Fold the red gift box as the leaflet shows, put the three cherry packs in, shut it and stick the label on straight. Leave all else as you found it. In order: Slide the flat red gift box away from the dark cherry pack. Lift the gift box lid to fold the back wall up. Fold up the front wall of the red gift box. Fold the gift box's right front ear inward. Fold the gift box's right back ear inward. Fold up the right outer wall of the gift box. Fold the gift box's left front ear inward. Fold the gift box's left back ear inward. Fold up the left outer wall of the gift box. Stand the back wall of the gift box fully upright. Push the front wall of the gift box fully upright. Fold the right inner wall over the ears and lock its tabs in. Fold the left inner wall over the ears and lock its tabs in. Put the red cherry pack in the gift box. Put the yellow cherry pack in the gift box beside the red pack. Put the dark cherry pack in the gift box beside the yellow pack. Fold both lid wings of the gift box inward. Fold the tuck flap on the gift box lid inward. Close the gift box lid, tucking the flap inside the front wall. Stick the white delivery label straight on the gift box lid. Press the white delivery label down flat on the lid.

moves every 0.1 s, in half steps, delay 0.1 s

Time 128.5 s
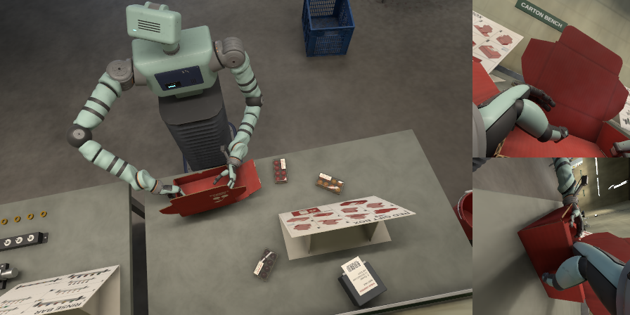C564 R410816347517588456597493524004t512535603i516550603m503551603e330735389 L456806359423518439444526579042t513488605i518434606m503433605e498807474

Rt506531481i501484493 Lt499502500
hold
hold
R501496502500500500500 L501496502500500500500
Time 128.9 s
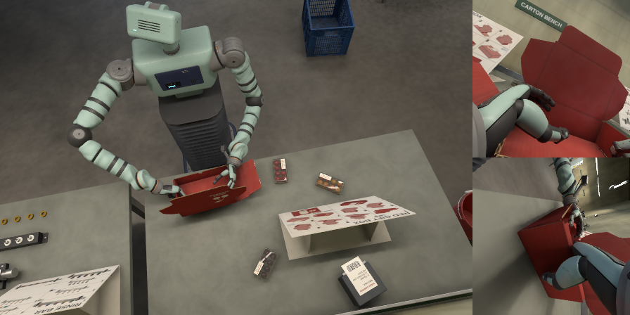C564 R410816347517588456597493524003t512535603i516550603m503551604e330734389 L456806359423518439444526579044t513489605i518433606m503433605e498807474

hold
hold
L500498503
Lt500499500
R498496504
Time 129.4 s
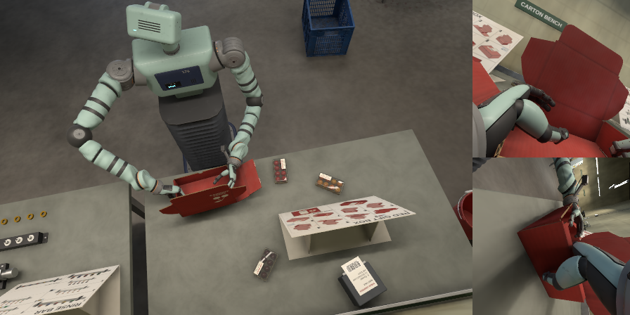C564 R410816347517588456597494524003t512535603i516550603m503551604e330734389 L456806359423518439444525579044t512489605i518433606m503433605e498807474

R498496507499500498500 L498496504
R499494508497498497500 L499496506498500501500
hold
hold
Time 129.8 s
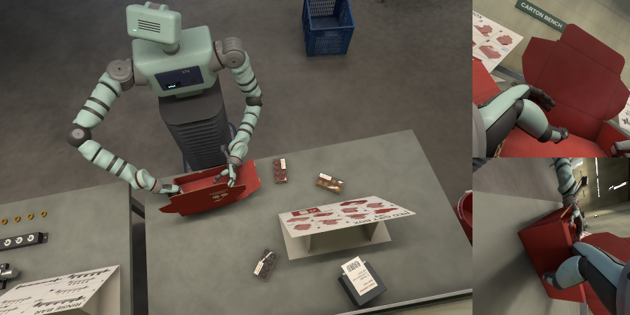C564 R410816348518588456597493525003t512535603i516550603m503551604e329734389 L456805359422517439444526579044t512489605i518433606m503433605e498807474

hold
Lt501500500
hold
R499494506 L501496504
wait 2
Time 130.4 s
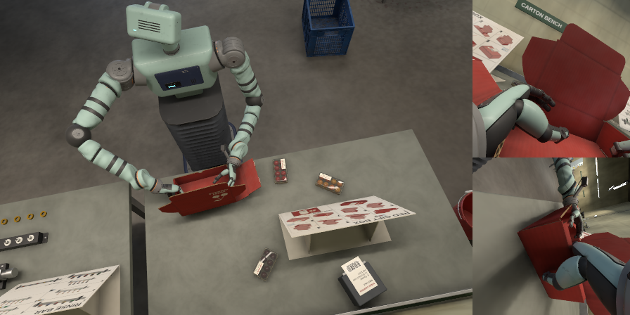C564 R409815348518588456597493525003t512535603i516550603m503551604e329734389 L456805360423518439444526579044t513489605i518433606m503433605e498807474

R500504503500504503500
R497510503499506508500t504525486i501487495m501492496 Lt499500500
R498512501t503521489i501490496m501493497
R500516503t503518491i501491497m501494497
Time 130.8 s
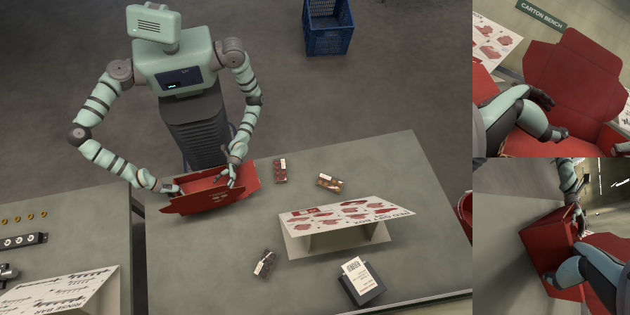C564 R409817348513588455597497522004t512535603i517551604m503552604e332731388 L456805360422517439444526579044t513489605i518433606m503433605e498807475

R498520504t503516493i500493498m501495498
R498526501t503515493m501497499
R498530501t504514494i500494498
R498532501i500495498
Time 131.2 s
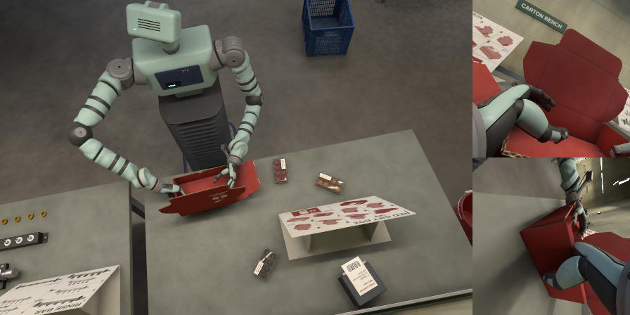C564 R409817348513588455598497522004t510535602i518551604m504552604e333732388 L456805360422517439444526579044t512489605i518433606m503433605e498807474

R498530501498498501500t504513495m500497499
hold
Rt504513496m500498500
Rt504512496i499496499
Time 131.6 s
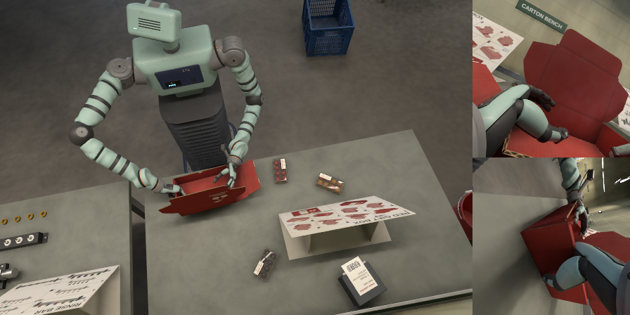C564 R409818348512589455598497521005t510534603i518551603m504552604e334732387 L456805360423517439444526579044t512489605i518433606m503433605e498807474

hold
hold
Ri500496499
hold
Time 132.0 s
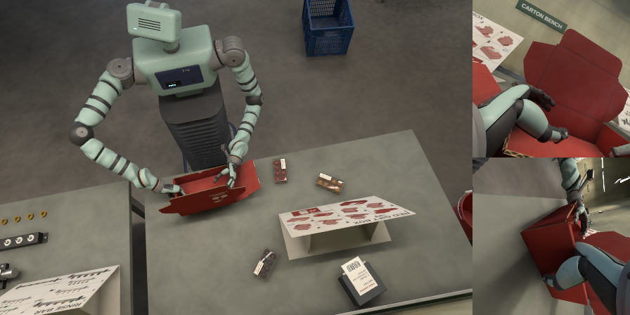C564 R409818348512589456598497521005t510534603i517551604m504552604e334732387 L456805360423517439444526579044t512489605i518433606m503433605e498807474

Rt504511496 L500496497t500502500i500498500m500498500
R497518500t504510496i500497499m500499499 L500486497t500508500i500492500m500492500
R497508500t504509497i500498500 L499472498t500510500i500490500m500490500
R498500501 L499456498
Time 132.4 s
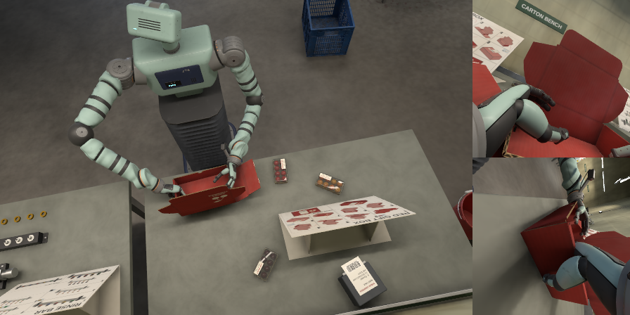C564 R409818348512589456598498522005t510534603i517552604m504553604e333731387 L456802360423517439444525579056t512495605i518426606m503426605e499807474

R498494501t504508498m500499500 L501444502499500498500
R498494501t503507498i500498499 L521430519496504493500
Rt502508498i500496499m500497500 L544424534493510485500
L549444532489520470500
